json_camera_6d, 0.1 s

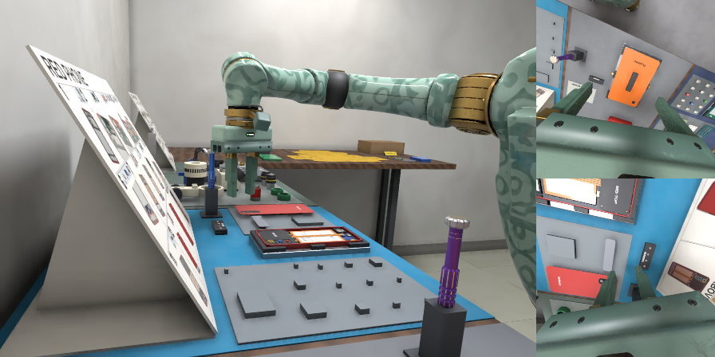R -52 21 725, -4 98 17, -77 8 -63, 32. L 232 -29 147, -4 98 18, 40 18 -90, 110. Base. Camera 221, 5 -98 -18
{"right": {"position": [-0.052, 0.021, 0.725], "rotation": [0.637, 0.156, -0.755, -0.770, 0.080, -0.633], "gripper": 0.032}, "left": {"position": [0.232, -0.029, 0.147], "rotation": [0.914, -0.031, 0.406, 0.404, 0.179, -0.897], "gripper": 0.110}, "base": [0.000, 0.000, 0.000]}

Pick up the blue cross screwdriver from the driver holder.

{"right": {"position": [-0.086, 0.005, 0.756], "rotation": [0.707, 0.154, -0.690, -0.706, 0.091, -0.703], "gripper": 0.032}, "left": {"position": [0.232, -0.029, 0.147], "rotation": [0.914, -0.031, 0.406, 0.404, 0.179, -0.897], "gripper": 0.110}, "base": [0.000, 0.000, 0.000]}
